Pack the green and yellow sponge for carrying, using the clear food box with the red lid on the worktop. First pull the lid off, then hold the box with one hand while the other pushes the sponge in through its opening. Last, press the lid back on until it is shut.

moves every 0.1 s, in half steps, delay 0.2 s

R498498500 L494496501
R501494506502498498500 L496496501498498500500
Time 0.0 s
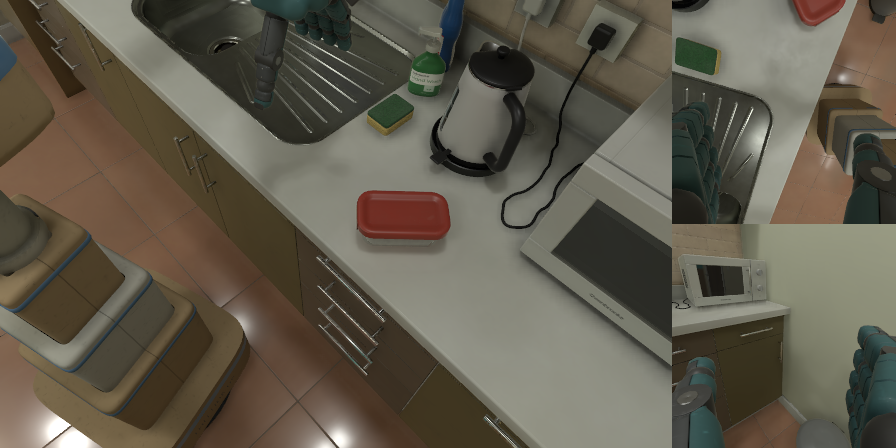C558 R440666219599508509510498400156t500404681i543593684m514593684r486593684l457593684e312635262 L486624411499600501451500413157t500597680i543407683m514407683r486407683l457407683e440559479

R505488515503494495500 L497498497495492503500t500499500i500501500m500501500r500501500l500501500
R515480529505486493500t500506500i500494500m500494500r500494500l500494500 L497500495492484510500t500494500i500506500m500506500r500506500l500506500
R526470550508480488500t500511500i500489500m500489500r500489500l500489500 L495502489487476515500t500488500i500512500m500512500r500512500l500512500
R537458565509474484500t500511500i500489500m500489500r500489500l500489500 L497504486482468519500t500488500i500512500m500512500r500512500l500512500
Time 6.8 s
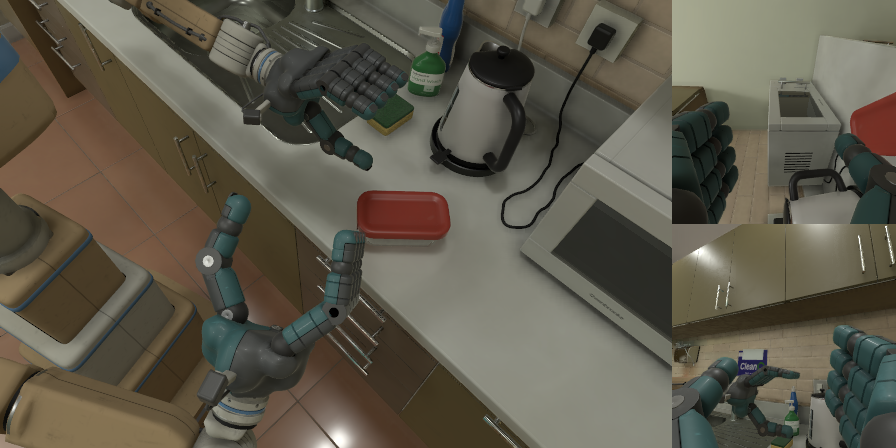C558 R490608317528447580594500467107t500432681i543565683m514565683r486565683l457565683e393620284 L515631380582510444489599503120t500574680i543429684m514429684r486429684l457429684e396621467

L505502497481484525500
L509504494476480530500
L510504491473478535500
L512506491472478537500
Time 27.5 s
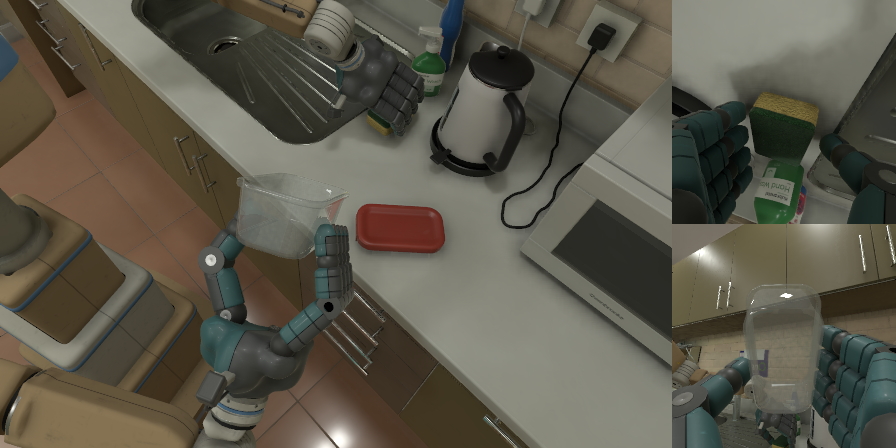C558 R490608317528447580594500467069t500451680i543546683m514546683r486546683l457546683e394620284 L532681448549584521428526564081t500555680i543448683m514448683r486448683l457448683e424613466

Lt500488500i500512500m500512500r500512500l500512500
Lt500501500i500512500m500512500r500512500l500512500
Lt500497500i500500499m500500499r500500499l500500499
Lt500492500i500500499m500500499r500500499l500500499
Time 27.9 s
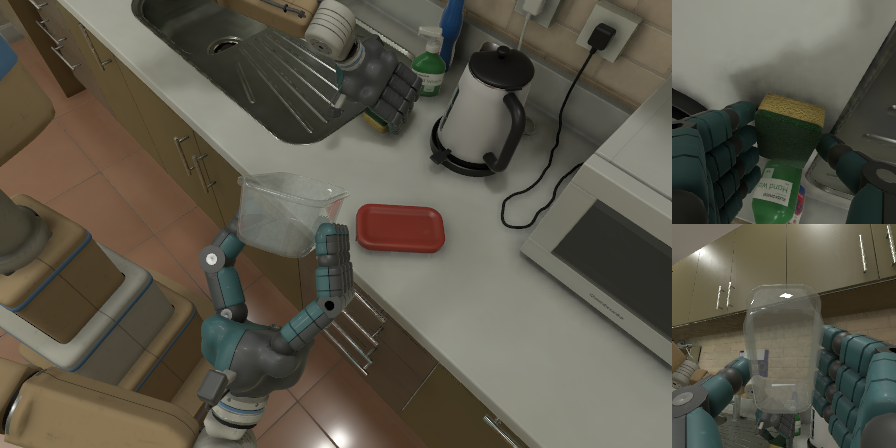C558 R490608317528447580594500467069t500451680i543546683m514546683r486546683l457546683e394620284 L532682449548585522428525564065t500551680i543460684m514460684r486460684l457460684e425613465

Lt500486499i500500499m500500499r500500499l500500499
Lt500486499i500502500m500502500r500502500l500502500
Li500502500m500502500r500502500l500502500
hold
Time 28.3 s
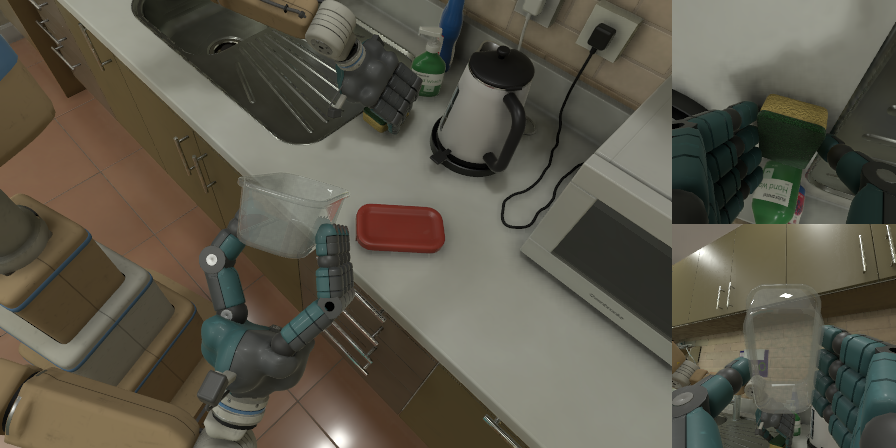C558 R490608317528447580594500467069t500451680i543546683m514546683r486546683l457546683e394620284 L532682449548585522427524564062t500550680i543462683m514462683r486462683l457462683e425613465

hold
L505494493
L502484491
L497464488495502495500
L491442479495500497500t500488499
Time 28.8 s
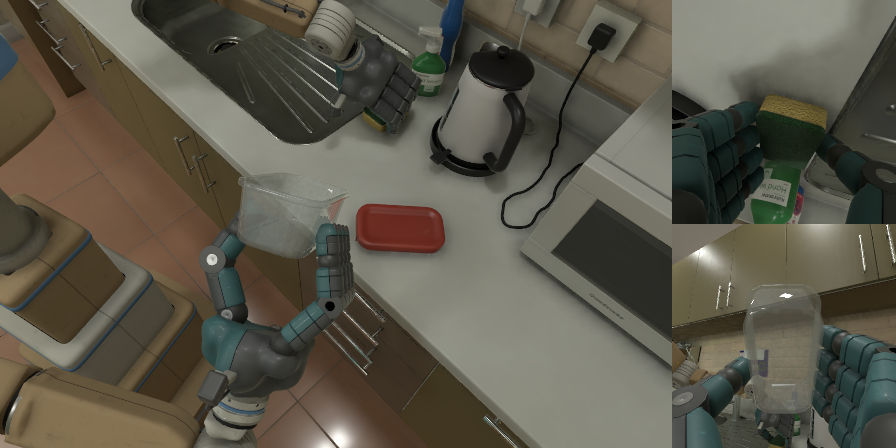C558 R491608317528447580594500467069t500451680i543546683m514546683r486546683l457546683e394620283 L531682449548585522427525564061t500549680i543463683m514463683r486463683l457463683e424613466

L484424465492496502500i500501500m500501500r500501500l500501500
L474418459490492510500t500491499i500503500m500503500r500503500l500503500
L471410445485490516500i500504500m500504500r500504500l500504500
L469408435482488519500t500493499i500504500m500504500r500504500l500504500
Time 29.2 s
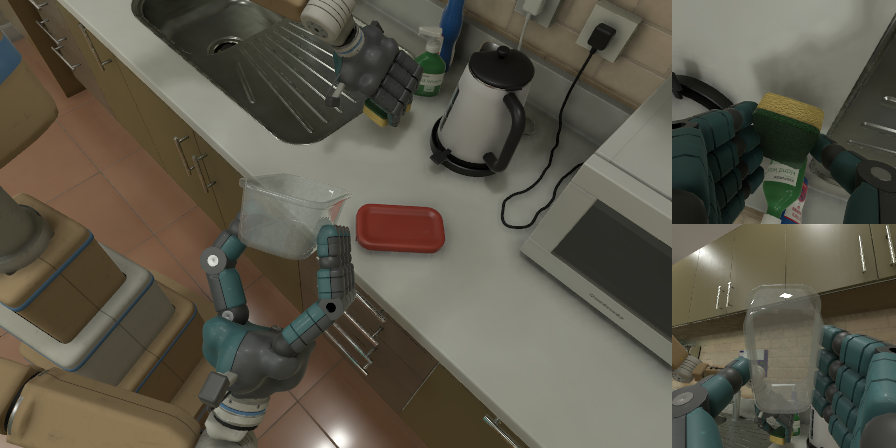C558 R490608317528447580594500467069t500451680i543546683m514546683r486546683l457546683e393620283 L529668442546587518425527561052t500541679i543463683m514463683r486463683l457463683e427605471

R496496501 L468410429482488519500i500504500m500504500r500504500l500504500
L465410426482488519500t500493500i500504500m500504500r500504500l500504500
L462408422480490519500i500504500m500504500r500504500l500504500
L460408423480490519500t500493499i500504499m500504499r500504499l500504499
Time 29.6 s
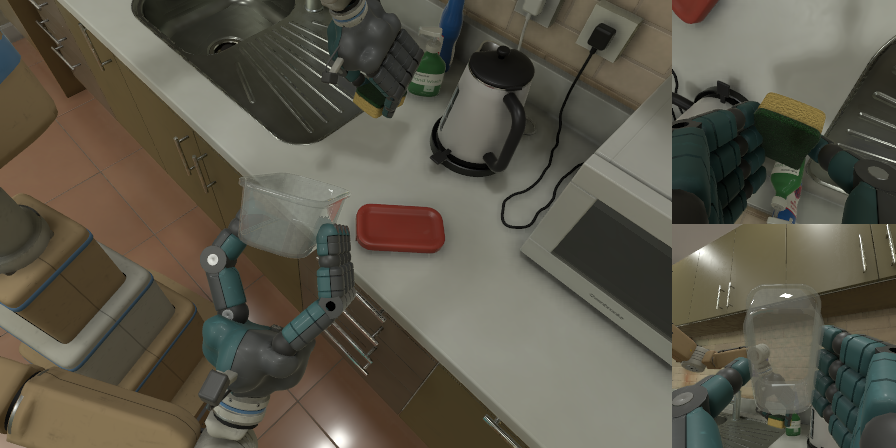C558 R491608317528447580595500467069t500451680i543546683m514546683r486546683l457546683e394620284 L523652429535593511418524551046t500538679i543466683m514466683r486466683l457466683e434596472

L460412425479490517500i500504500m500505500r500504500l500504500
L462414422477490515500
L463416418475490516500t500496500m500503500
L465418416473490516500t500497500
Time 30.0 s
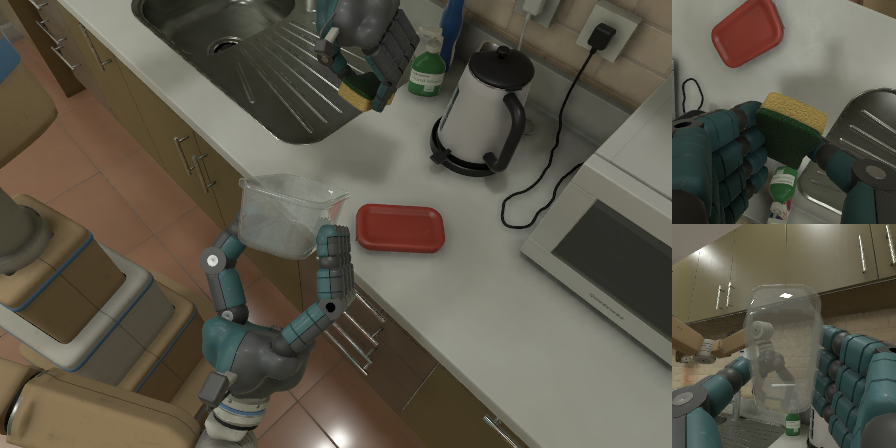C558 R490608317528447580594500467069t500451680i543546683m514546683r486546683l457546683e393620284 L515631409521598497411521539041t500536679i543469683m514469683r486469683l457469683e445585470

L464420414473490514500t500498501
L466422413471490515500t500498500
L468424411469490515500t500499500i500501500m500501500r500501500l500501500
R494494501 L469426409467490516500
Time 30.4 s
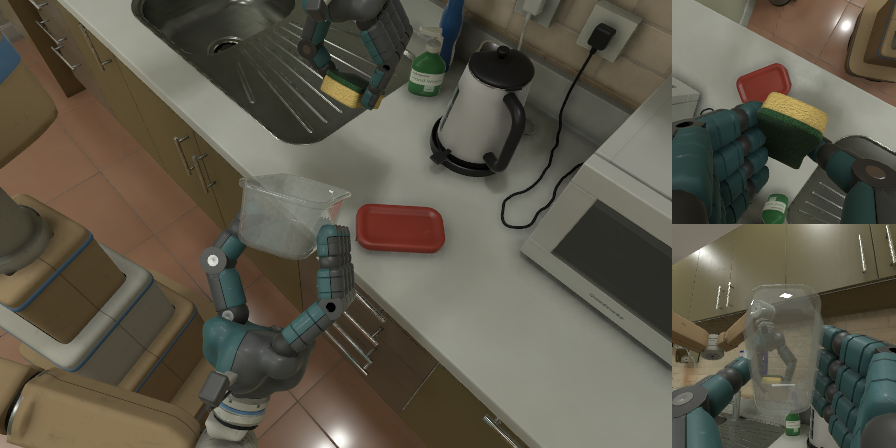C558 R491608317528447580594500467069t500451680i543546683m514546683r486546683l457546683e393620284 L508615390512597479406518528042t500537680i543469684m514469684r486469684l457469684e453581464

L469432407465490516500t500499500
L470434404463490519500
L472436404463490519500
L474440403463490519500
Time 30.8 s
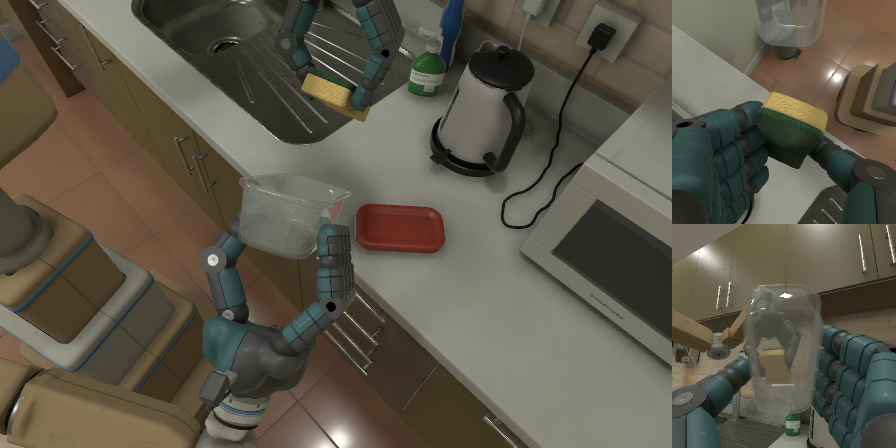C558 R491608317528447580594500467069t500451680i543546683m514546683r486546683l457546683e393620284 L503602372505591459402513517044t500538681i543469684m514469684r486469684l457469684e458581459

L476448411465490518500
L481454424469492517500
L486468448478496511500
L489480470485498507500
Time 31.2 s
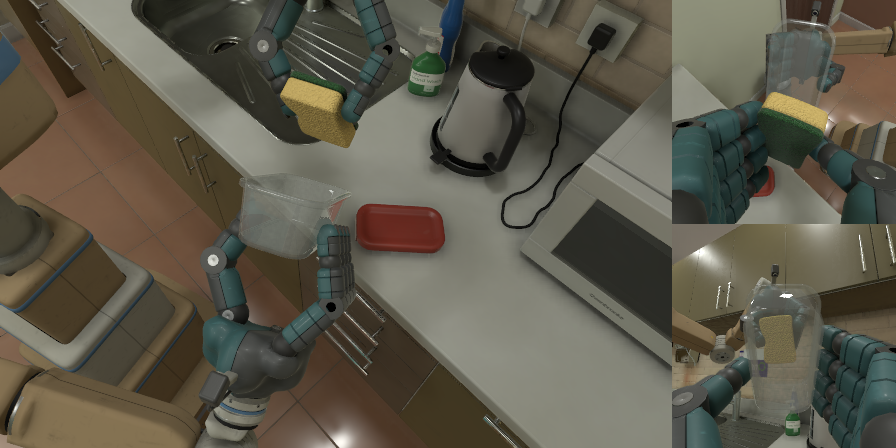C558 R491608317528447580594500467069t500451680i543546683m514546683r486546683l457546683e393621284 L498590350497576435400501506044t500539681i543469684m514469684r486469684l457469684e464586448

L491488488493498504500t500498500
L495494497
hold
hold
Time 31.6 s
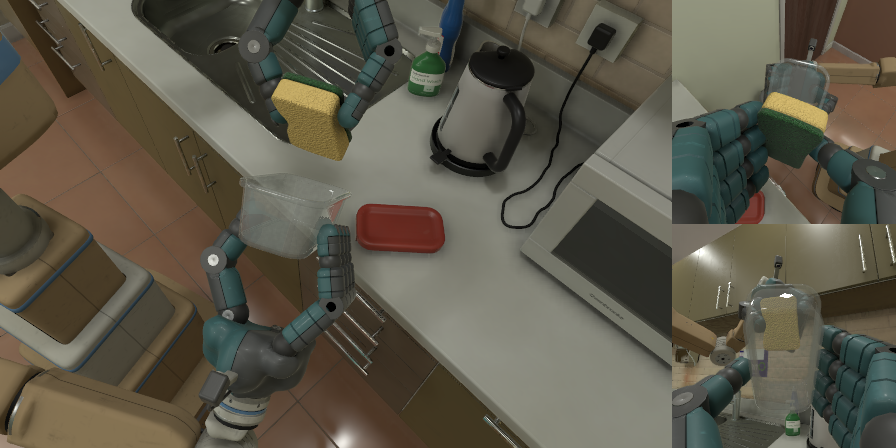C558 R491608317528447580594500467069t500451680i543546683m514546683r486546683l457546683e393621284 L497587345495571430400498505045t500539681i543469684m514469684r486469684l457469684e464588446

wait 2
L495500497500498500500
L494504493
L493510485500496502500
L491516479501494504500
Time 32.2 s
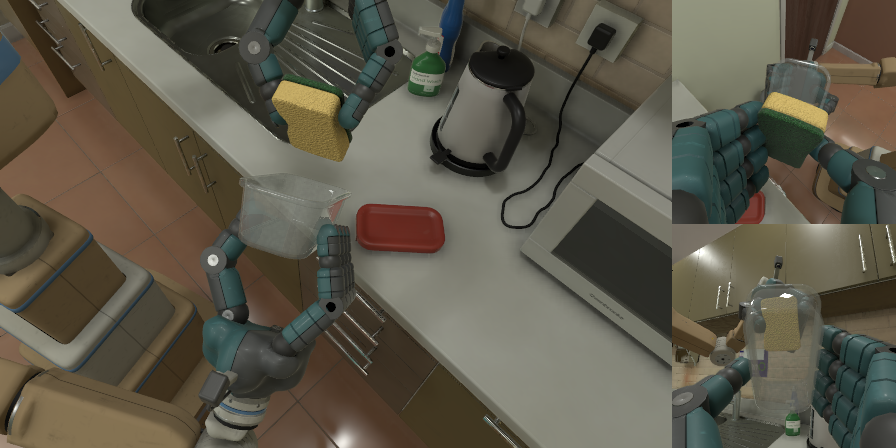C558 R491608317528447580594500467069t500451680i543546683m514546683r486546683l457546683e393621284 L498588345496571430400498504045t500540681i543469684m514469684r486469684l457469684e464589446

L490522474501492504500
L489524472503492503500
L488522474502492502500
L491518477500494502500
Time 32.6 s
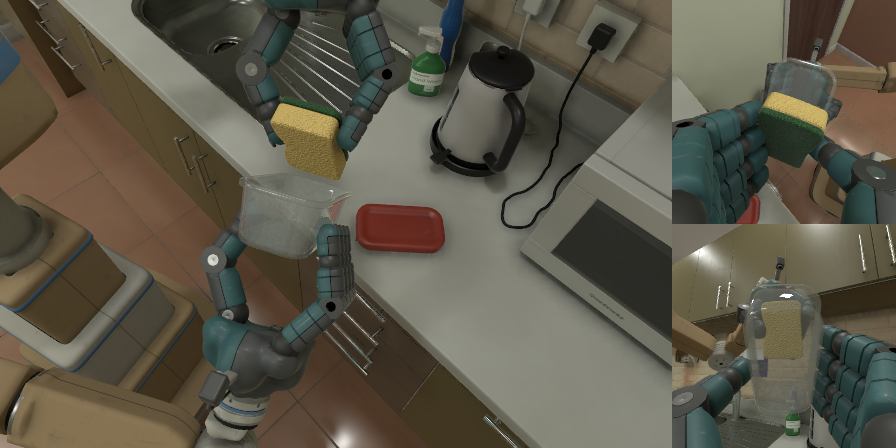C558 R491608317528447580594500467069t500451680i543546683m514546683r486546683l457546683e393621284 L496593340497572430400495499045t500540681i543469684m514469684r486469684l457469684e464597438

L493512485500496502500
L494506491500496502500i500501500m500501500r500501500l500501500
Lt500501499i500497500m500497500r500497500l500497500
Lt500507500i500490500m500490500r500490500l500490500
